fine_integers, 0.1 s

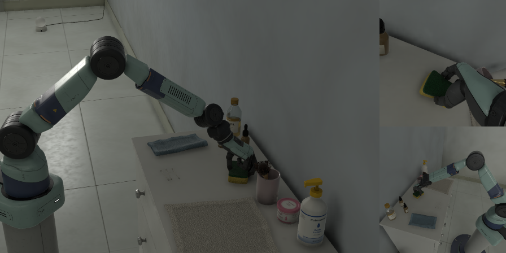R 584 423 803, 0 0 -100, 93 38 0, 43, tips 15 14 125, 24 72 126, 6 72 126, -10 41 59, -22 41 54. Camera 1217 -1029 1788, -44 77 -46, 86 50 1
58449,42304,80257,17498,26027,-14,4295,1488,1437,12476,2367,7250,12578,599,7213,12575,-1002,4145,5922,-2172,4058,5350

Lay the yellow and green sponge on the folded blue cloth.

58436,42308,80272,17498,26027,-15,2901,1491,1959,12373,2292,6869,12523,614,6907,12472,-1005,4113,6196,-2110,3971,5549
